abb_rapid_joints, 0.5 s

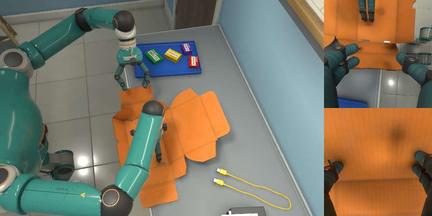R joints 121 54 -78 92 96 -89 -27, 555 -90 18, 2 1 -100, -3 100 1, 110, tips 0 -64 146, 12 63 147, -12 63 147. L joints 110 64 -42 99 -72 94 -112, 515 93 169, 1 -45 -89, -100 -3 0, 58, tips 0 38 146, 12 -38 147, -12 -38 147. Torso joints 311. Base. Camera 466 -568 991, 13 54 -83, 98 -21 1
T_ROB_R: MoveAbsJ [121.3,53.6,-77.6,91.6,96.4,-88.6,-26.8], vmax, fine, tool0;
T_ROB_R: g_MoveTo 110.1;
T_ROB_R: Set_thumb [0.0,-64.3,145.6];
T_ROB_R: Set_index [11.5,63.1,146.7];
T_ROB_R: Set_middle [-11.5,62.7,146.8];
T_ROB_L: MoveAbsJ [110.5,64.0,-42.1,99.2,-71.6,93.5,-112.1], vmax, fine, tool0;
T_ROB_L: g_MoveTo 58.0;
T_ROB_L: Set_thumb [0.0,37.5,145.5];
T_ROB_L: Set_index [11.5,-37.6,146.9];
T_ROB_L: Set_middle [-11.5,-37.5,147.1];
Set_torso [311.3];
Set_base [0.0,0.0,0.0];

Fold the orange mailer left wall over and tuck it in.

T_ROB_R: MoveAbsJ [119.6,53.9,-78.1,92.0,95.7,-86.9,-27.4], vmax, fine, tool0;
T_ROB_R: g_MoveTo 110.7;
T_ROB_R: Set_thumb [0.0,-65.3,146.0];
T_ROB_R: Set_index [11.5,61.7,147.3];
T_ROB_R: Set_middle [-11.5,63.5,146.3];
T_ROB_L: MoveAbsJ [115.2,56.7,-48.0,98.3,-78.7,92.7,-106.8], vmax, fine, tool0;
T_ROB_L: g_MoveTo 57.8;
T_ROB_L: Set_thumb [0.0,37.2,145.3];
T_ROB_L: Set_index [11.5,-37.3,146.9];
T_ROB_L: Set_middle [-11.5,-37.4,147.1];
Set_torso [312.5];
Set_base [0.0,0.1,0.0];
